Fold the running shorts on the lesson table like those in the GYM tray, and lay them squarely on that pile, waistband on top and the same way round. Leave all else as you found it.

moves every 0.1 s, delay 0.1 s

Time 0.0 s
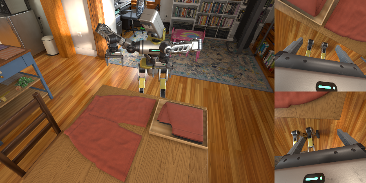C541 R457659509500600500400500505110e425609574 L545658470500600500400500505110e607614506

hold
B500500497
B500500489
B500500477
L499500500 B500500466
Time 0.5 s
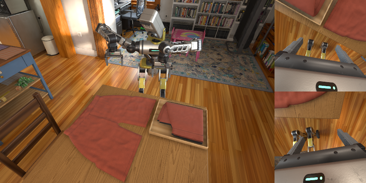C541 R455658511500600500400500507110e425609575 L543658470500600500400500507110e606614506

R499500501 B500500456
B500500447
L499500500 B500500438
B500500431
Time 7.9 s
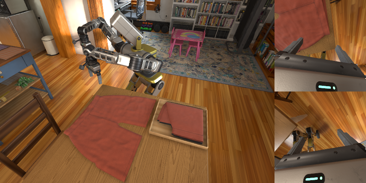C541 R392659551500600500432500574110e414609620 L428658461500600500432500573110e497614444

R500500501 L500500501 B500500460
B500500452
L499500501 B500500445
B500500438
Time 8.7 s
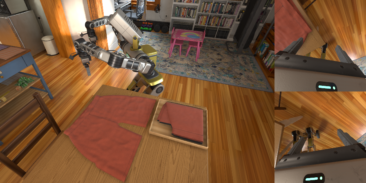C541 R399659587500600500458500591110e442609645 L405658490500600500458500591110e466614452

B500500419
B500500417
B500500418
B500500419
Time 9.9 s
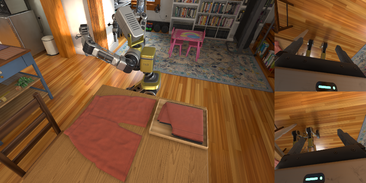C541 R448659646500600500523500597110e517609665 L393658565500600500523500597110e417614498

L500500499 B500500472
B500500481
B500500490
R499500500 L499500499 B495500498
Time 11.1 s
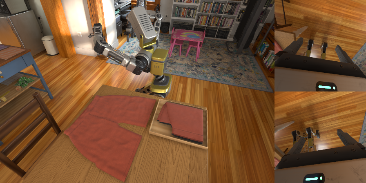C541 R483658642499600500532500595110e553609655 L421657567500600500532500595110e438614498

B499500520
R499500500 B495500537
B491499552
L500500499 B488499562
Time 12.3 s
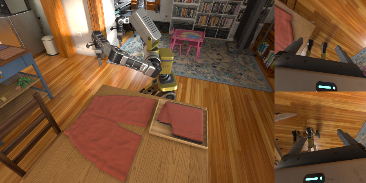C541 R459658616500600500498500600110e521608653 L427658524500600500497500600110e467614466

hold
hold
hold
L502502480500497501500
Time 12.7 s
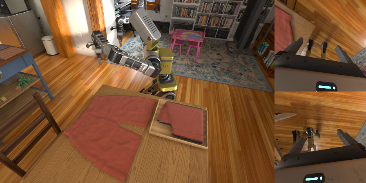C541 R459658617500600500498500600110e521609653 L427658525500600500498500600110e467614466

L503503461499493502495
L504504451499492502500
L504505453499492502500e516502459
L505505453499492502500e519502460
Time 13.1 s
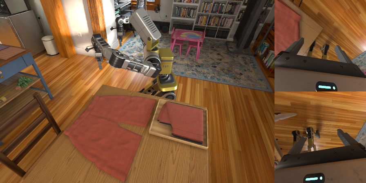C541 R459658616500600500498500600110e521609653 L428659509497600499489501599105e470615454

L506505453499492502495e520504462
L506505453499492502500e521507463
L506505453499492502500e522508466
L506505453499492502500e523509468
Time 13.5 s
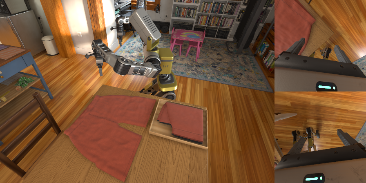C541 R459658616500600500498500600110e521609653 L431661489494600497477501597100e479616437

L507506454499492502495e524511469
L508506454499492502500e525512471
L508506453499492502500e527513473
L508507453499492502500
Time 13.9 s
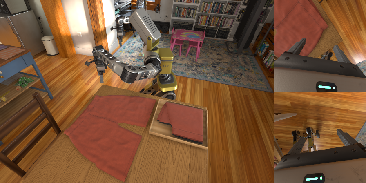C541 R459658616500600500498500600110e521609653 L435664469491600496465501594095e490621424

L508507454499492502495
L509507454499492502500
L509507454499492502500
L509507455499492502500
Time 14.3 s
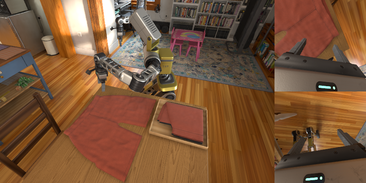C541 R459658616500600500498500600110e521609653 L439667449489599493454501589090e502628414

L509507455499492502495
L510507454499492502500
L510507454499492502500
L511508454497492502500
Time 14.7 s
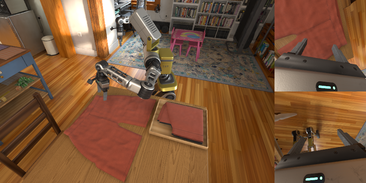C541 R459658616500600500498500600110e521609653 L443670429486599491444500583085e513636408

L511508454496492503495
L511508455496492503500
L511508455496491503500
L512508454496491503500
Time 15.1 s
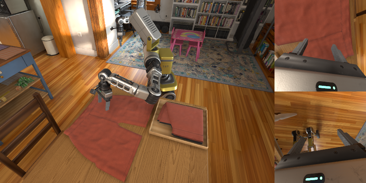C541 R459658616500600500498500600110e521609653 L449674410484597484434501575080e523644406

L513508454496492503495
L514509454496492503500
L514509455496492503500
L515510455496492503500e514513501
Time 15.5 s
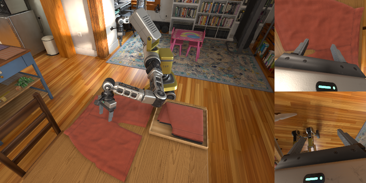C541 R459658616500600500498500600110e521609653 L455677390482596477425502566075e531649405

L515510455495491502495e512513501
L516510455496491502500e510512502
L516509455496492503500
L516510455496492503500
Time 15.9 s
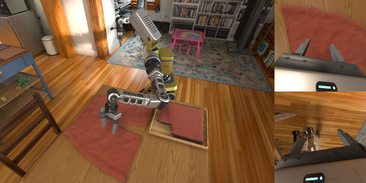C541 R459658616500600500498500600110e521609653 L462681370482593469417503556070e537654405

L517511455495492503495
L518511455495492503500
L519511455496491503500
L518510456496491503500
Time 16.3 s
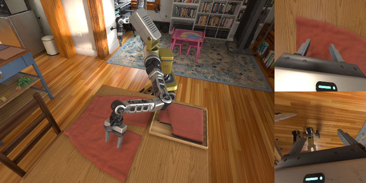C541 R459658616500600500498500600110e521609653 L470686351482591461411502546065e540657406

L519511456496492503495
L519511456496492503500
L518510459496492503500
L511506474497495502500e495501500
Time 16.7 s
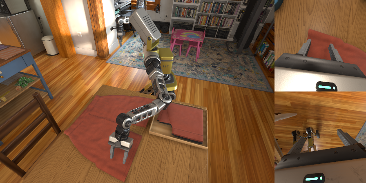C541 R459658616500600500498500600110e521609653 L479691332484588455406500534060e540656406

hold
hold
hold
hold
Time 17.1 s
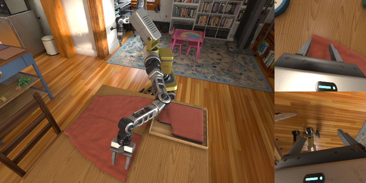C541 R459658616500600500498500600110e521609653 L480692328484587453405500531060e538656406

hold
L499500500
hold
L499500500
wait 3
L497511496500503500500
L494521491501505500500
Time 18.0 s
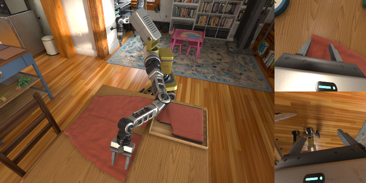C541 R459658616500600500498500600110e521609653 L480692328484587453405500532060e538656406

L494523489501506499500
L495520490500506499500
L496518493500506500500
L497516495501506500500
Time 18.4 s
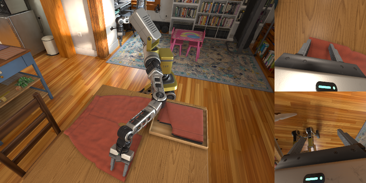C541 R459658616500600500498500600110e521609653 L478702323481587455408501540060e533653405

L498513497501504500500
L499511498
L500509498
L500507499
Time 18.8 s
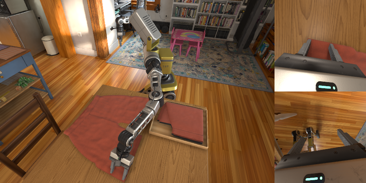C541 R459658616500600500498500600110e521609653 L477708322479588457410500544060e530651405

L500505500
L500504500
L500504500
L500505500500500500500
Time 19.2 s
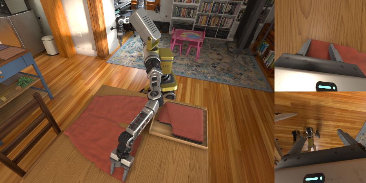C541 R459659617500600500498500600110e521609653 L477709322479587456410500544060e528650405

hold
hold
L501504500501500500496
L501503500501500500490
hold
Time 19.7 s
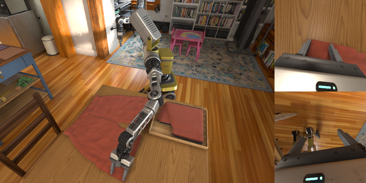C541 R459659617500600500498500600110e521609653 L477709322478587456410500544060e528650405

L500503501500500500497
hold
L501503500
L501503500
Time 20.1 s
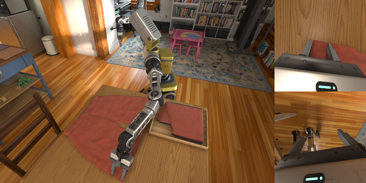C541 R459659617500600500498500600110e521609653 L477709322478587456410500544047e529651405

L501503500501500499494
hold
L501503500500500500500
hold
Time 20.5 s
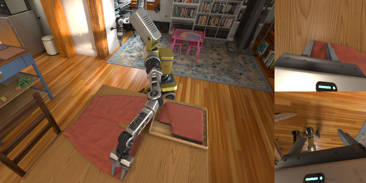C541 R459659617500600500498500600110e521609653 L477709322479588457410500544042e528650405

L501503500500500500493
hold
hold
hold
L501503500501500500493
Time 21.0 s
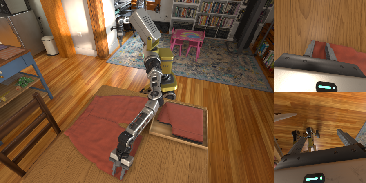C541 R459659617500600500498500600110e521609653 L477709322478587456411500545035e529651405

hold
L502503500500499499497
hold
L501503500501500500495
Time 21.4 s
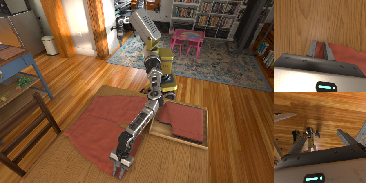C541 R459659617500600500498500600110e521609653 L477709322478587456410500544026e529651405

hold
hold
hold
L502503500500500499492
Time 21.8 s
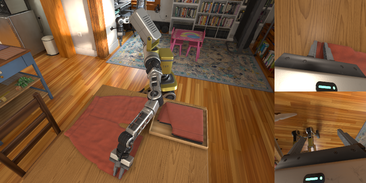C541 R459659617500600500498500600110e521609653 L477709322478587457410500545021e528650405

hold
hold
hold
L501503500500499500495
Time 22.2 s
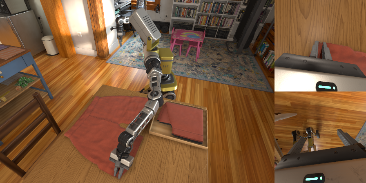C541 R459659617500600500498500600110e521609653 L477709322478587456411500545014e529650405

hold
L501503500500500500497
hold
hold
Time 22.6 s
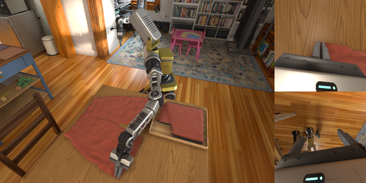C541 R459659617500600500498500600110e521609653 L476709322478587456410500544006e529651405

hold
hold
L502503499501500499490
hold
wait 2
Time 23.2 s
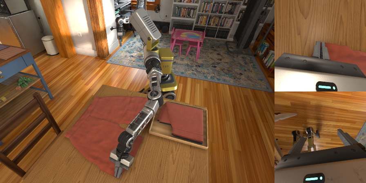C541 R459659617500600500498500600110e521609653 L476709322478587457411500545004e528650405

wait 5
L502499501499499500500
L502495503
L501491505499500501500
L500487506498500501500
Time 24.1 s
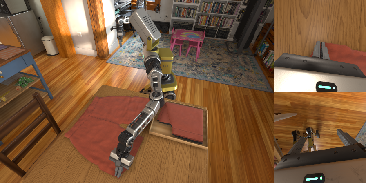C541 R459658616500600500498500600110e521609653 L477708323478587456410500544004e531652405

L501487507
L501487509498500500500
L501486511498500501500e516506501
L501486512498500502500e517506502
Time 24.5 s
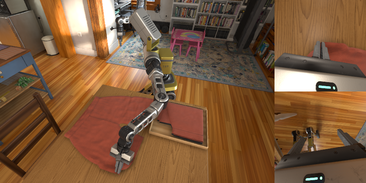C541 R459658616500600500498500600110e521609653 L477703326477586454410500544004e537655405

L501486514497500501500e518505503
L501485516497500501500e517506503
L502485519497500501500e519509505
L503484521497500502500
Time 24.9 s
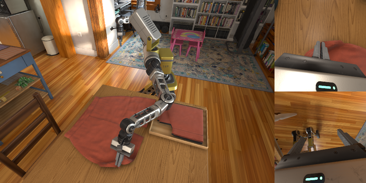C541 R459659616500600500498500600110e521609653 L477696332476583450410500544004e545657407

L504484524497500502500
L504483526497500502500
L504483528497500501500
L504483530497500501500
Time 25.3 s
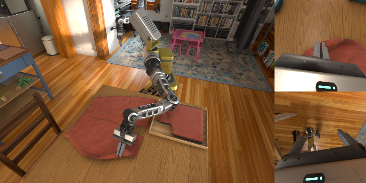C541 R459658616500600500498500600110e521609653 L479689342473580446410500544004e553661409

L505483532498500501500e513508506
L505483531498500501500
L503489519
L501497507
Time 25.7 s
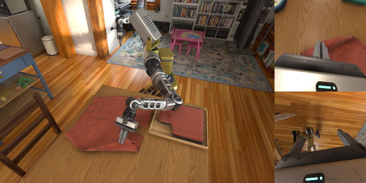C541 R459658616500600500498500600110e521609653 L481681355472577442410500544004e559664412

hold
hold
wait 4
L499500500
L498500500
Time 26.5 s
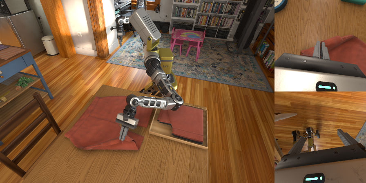C541 R459658616500600500498500600110e521609653 L481681357472577442410500544004e559664412

L498500501500501500500 B500500502
R499500499 L498500501 B500500504
R498500498500499500500 L498500501 B500500505
R498500498 L496500501 B500500506
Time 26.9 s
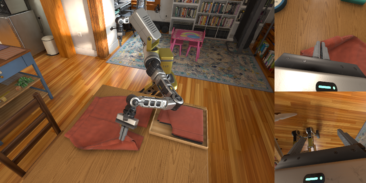C541 R458658616500600500497500600110e520609653 L481681357472577443410500544004e560664412

R499500499 L494500502500501500500 B500500507
R499500499 L493500503 B500500508
R498500498 L492500503500501500500 B500500509
R498500498500499500500 L490500503500502500500 B500500510
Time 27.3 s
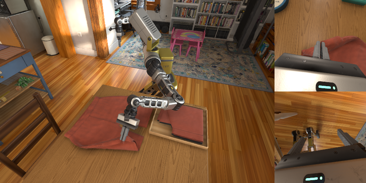C541 R456658613500600500494500600110e517608652 L482681357472577442410500543004e561663412

L489500504500502500500 B500500512
R499500499 L488500505500502500500 B500500513
R498500498 L486500505500502500500 B500500514
L485500505500503500500 B500500514
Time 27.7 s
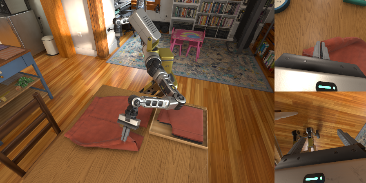C541 R453658610500600500490500600110e513607650 L484681356473577442410500543004e563662411

R499500499500499500500 L483500506500503500500 B500500515
R499500499 L482500507500503500500 B500500516
R499500498 L481500507500503500500 B500500518
R499500498 L481500507500503500500 B500500519
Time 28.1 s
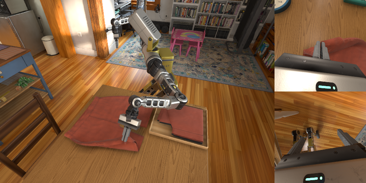C541 R449658605500600500485500599110e507607648 L485681356473577442409500542004e565659410

R499500498500499500500 L479499508500503500500e487497495 B500500519
L477499508500504500500 B500500520
R499500499 L476500508500504500500 B500500521
R499500499 L476500509500504500500 B500500521
